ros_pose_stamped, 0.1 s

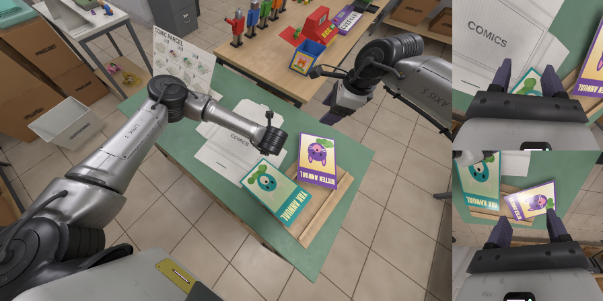R 639 -80 1161, 3 5 -100, 98 18 4, 64. L 554 50 967, 43 13 -89, 28 -96 0, 55. Base. Camera 213 32 1526, 37 22 -90, 52 -86 0
right_pose: {position: {x: 0.6394, y: -0.0797, z: 1.1613}, orientation: {x: -0.641, y: -0.767, z: -0.029, w: 0.003}}
right_gripper: {position: 0.0636}
left_pose: {position: {x: 0.5544, y: 0.0498, z: 0.9667}, orientation: {x: -0.963, y: -0.137, z: -0.230, w: 0.035}}
left_gripper: {position: 0.0555}
base: {forward: 0.0000, left: 0.0000, turn_left: 0.000}

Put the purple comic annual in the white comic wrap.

right_pose: {position: {x: 0.6473, y: -0.1042, z: 1.1292}, orientation: {x: -0.702, y: -0.711, z: -0.037, w: 0.003}}
right_gripper: {position: 0.0281}
left_pose: {position: {x: 0.5685, y: 0.0293, z: 0.9588}, orientation: {x: -0.963, y: -0.138, z: -0.231, w: 0.031}}
left_gripper: {position: 0.0200}
base: {forward: 0.0000, left: -0.0001, turn_left: 0.000}
